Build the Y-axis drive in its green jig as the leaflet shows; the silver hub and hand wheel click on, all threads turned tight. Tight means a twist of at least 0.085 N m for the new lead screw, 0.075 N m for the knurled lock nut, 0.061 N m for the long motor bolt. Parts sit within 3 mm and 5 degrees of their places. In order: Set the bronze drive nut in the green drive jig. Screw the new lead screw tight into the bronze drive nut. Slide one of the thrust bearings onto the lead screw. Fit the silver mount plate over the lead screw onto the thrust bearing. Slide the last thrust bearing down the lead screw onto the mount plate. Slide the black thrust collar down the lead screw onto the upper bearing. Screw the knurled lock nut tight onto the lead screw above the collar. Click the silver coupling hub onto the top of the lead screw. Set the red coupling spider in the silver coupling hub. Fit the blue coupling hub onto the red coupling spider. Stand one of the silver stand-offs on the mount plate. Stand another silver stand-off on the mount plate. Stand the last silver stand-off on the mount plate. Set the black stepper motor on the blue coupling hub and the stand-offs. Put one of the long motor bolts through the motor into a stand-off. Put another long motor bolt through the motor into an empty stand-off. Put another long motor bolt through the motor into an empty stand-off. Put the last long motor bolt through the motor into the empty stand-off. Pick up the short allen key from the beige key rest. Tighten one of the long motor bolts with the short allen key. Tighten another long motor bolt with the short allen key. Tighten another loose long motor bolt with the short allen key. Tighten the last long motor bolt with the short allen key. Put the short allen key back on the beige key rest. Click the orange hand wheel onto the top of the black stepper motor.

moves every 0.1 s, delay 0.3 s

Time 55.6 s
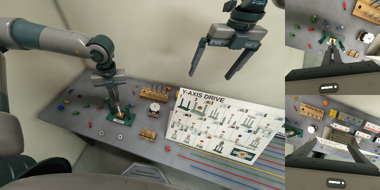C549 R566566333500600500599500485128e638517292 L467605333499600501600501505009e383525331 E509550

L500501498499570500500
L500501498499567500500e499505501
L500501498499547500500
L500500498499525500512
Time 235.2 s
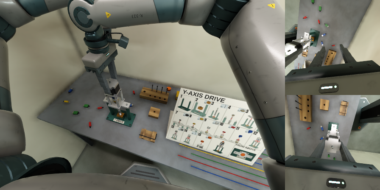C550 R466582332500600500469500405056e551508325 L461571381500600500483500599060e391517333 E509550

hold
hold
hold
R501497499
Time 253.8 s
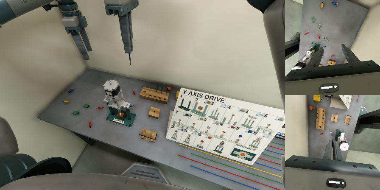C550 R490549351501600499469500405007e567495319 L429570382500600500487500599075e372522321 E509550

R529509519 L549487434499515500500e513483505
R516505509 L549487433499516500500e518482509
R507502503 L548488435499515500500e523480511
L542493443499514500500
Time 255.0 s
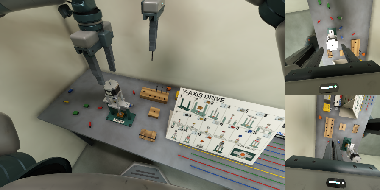C550 R512556367502600499469500405007e580502321 L466566333500600500530500595075e383511326 E509550

hold
L501506499
L501513499
L501520499
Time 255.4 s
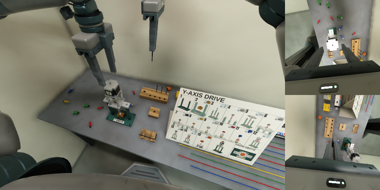C550 R512556367502600500469500405007e580502321 L466567332500600500531500595075e383511326 E509550

L501523499e499511504
L501525499
L501526499
L501523499
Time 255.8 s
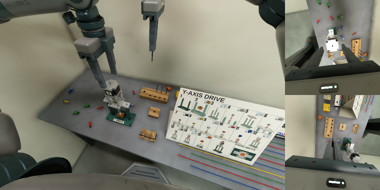C550 R512556367502600500469500405007e580502321 L466571333500600500531500595075e383513327 E509550

L501519499
L501511498
L501505498
hold
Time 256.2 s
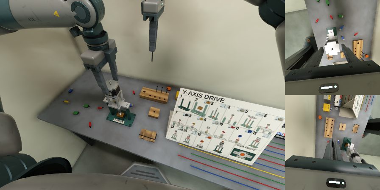C550 R512556367502600500469500405007e581502321 L466580333500600500531500595075e382518328 E509550

hold
L501499499500500500460
L501499499500500500460
L501499499500500500460
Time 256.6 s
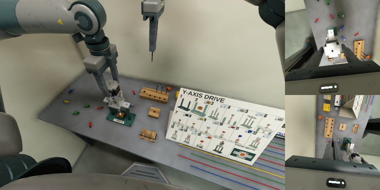C550 R512556367502600500469500405007e581502321 L466583333500600500531500595075e382520329 E509550

L501499499500500500490
L501499499500500500490
L501499499500500500490
hold
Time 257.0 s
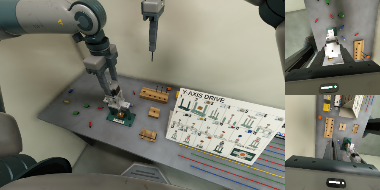C550 R512556367502600500469500405007e581502321 L466583333500600500531500595056e382520329 E509550

hold
hold
hold
L501497499
L501496499
hold
L502496498
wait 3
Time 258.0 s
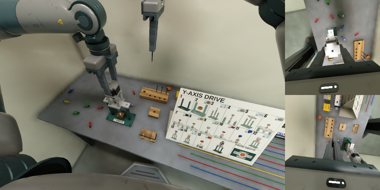C550 R512556367502600499469500405007e581502320 L466583332500600499531501595056e382520328 E509550

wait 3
L501497498
hold
hold
L501497498
L501498498
hold
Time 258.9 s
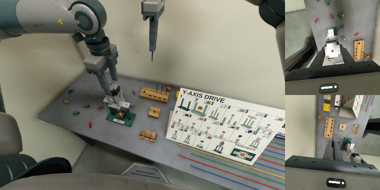C550 R512556367502600500469500405007e581502320 L467583332500600500531500595056e382520329 E509550

L501499498500500500514
hold
hold
hold
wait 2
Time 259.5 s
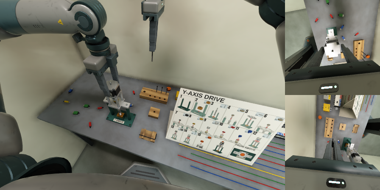C550 R512556367502600500469500405007e581502321 L467583332500600500531500595070e382520329 E509550

L501491499
L501481499
L501465499e502482495
L501455501e503476493
L500456511
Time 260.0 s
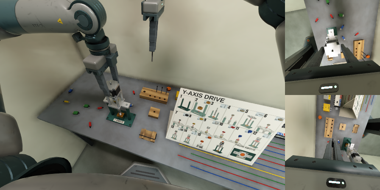C550 R512556367502600499469500405007e581502321 L467582332500600500531500595070e382520329 E509550

L498467524500500500490
L495485543
L493501558
L491520563e505520511
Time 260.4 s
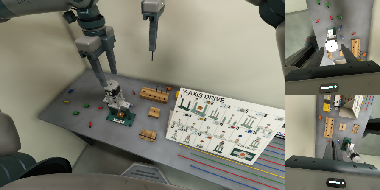C550 R512556367502600500469500405007e580502321 L467570334500600500531500595070e383512327 E509550

R500499498 L492535561e505524512
R496498493 L493546556
R489497486 L494551552
R477496474 L494552549
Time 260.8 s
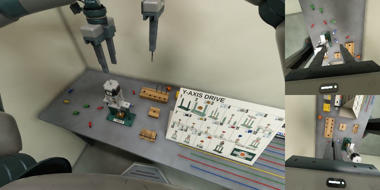C550 R512556367502600500469500405007e580502320 L464569354501600499531501595060e384515328 E509550

R466496463 L494549545
R457495454500500501500 L495539535
R452494449e476486496 L497527524
R450493446 L499514513
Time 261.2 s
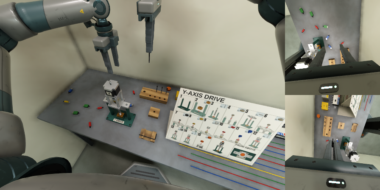C550 R506555362502600500469500405007e579501320 L461587372500600498531501595060e386525333 E509550

R450493445500500501500
R450494446 L501501500
R452496448
R460502457
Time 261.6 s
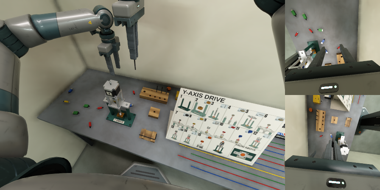C550 R492554347502600500469501405007e571496319 L460596380500600499531501595060e388531335 E509550

R470510467499500502500
R482516479
R492518489
R498513495
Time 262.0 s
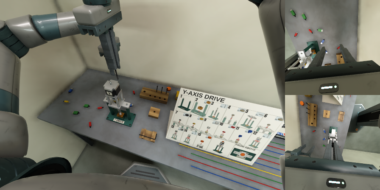C550 R474553329501600500469501405007e559491317 L460596381500600500531500595060e389532336 E509550

R501506498500500500500
hold
hold
hold
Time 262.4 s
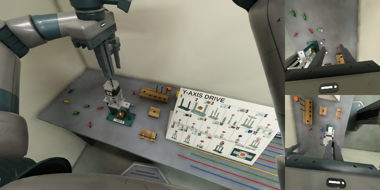C550 R470558325500600499469499405007e555493318 L461596381500600500531500595060e389532335 E509550

R501499499
R501502498501500500500
R500508497503500501500
R500518497504500502500
R500529498
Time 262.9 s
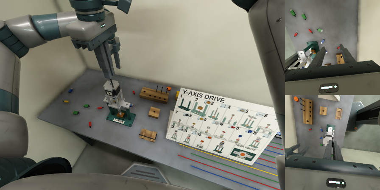C550 R470559325500600500469500405007e555493318 L460596381500600500531500595060e389532335 E509550

R501534499
R501533499
R501524499500500500500
hold
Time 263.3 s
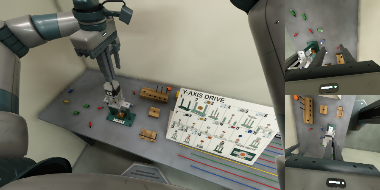C550 R470564325499600503469503405007e556495319 L460596381500600500531500595060e389532336 E509550

R501504498
hold
hold
hold
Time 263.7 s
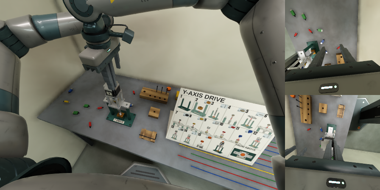C550 R470573325498600503469502405007e556499321 L460596381500600500531500595060e389532335 E509550

hold
R501500498
R501502498
R501503498
R501503499
R501503499
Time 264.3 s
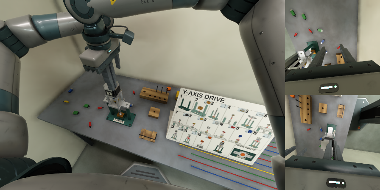C550 R470574325498600503469502405007e556499321 L460596381500600500531500595060e389532335 E509550

hold
hold
hold
R501499499500500500510
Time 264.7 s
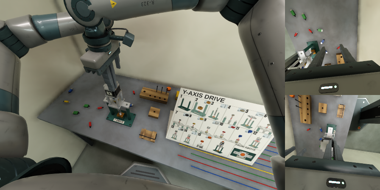C550 R470575325498600503469502405007e556500322 L460596381500600500531500595060e389532335 E509550

R501499499500500500507
hold
hold
hold
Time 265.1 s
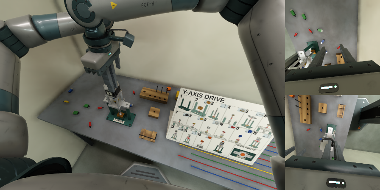C550 R470576325499600503469502405017e556500322 L460596381500600500531500595060e389532335 E509550

hold
R500491498 L495499500
R502482499 L488499501
R507472504 L474498503
R515469512500500500508 L461498505e478501486
R529476527 L449498507e470503480
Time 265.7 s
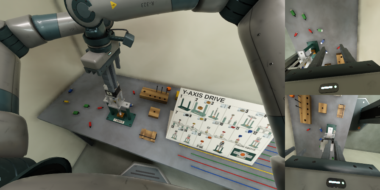C550 R470575325499600503469502405014e556500322 L460596381500600500531500595060e388532335 E509550

R542488540 L442499508e469503478
R552502549 L443499508
R555513552499500500500e542520506 L448499507
R554526550 L460499505
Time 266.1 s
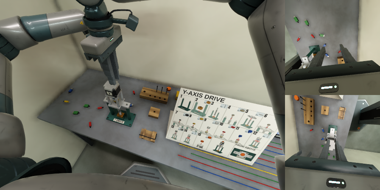C550 R473567328499600503469502405022e560497320 L451596383500600500531500595060e381532331 E509550

R550537546500500499500 L473499503
R546547542500500499500 L486499500
R543553540
R541556538
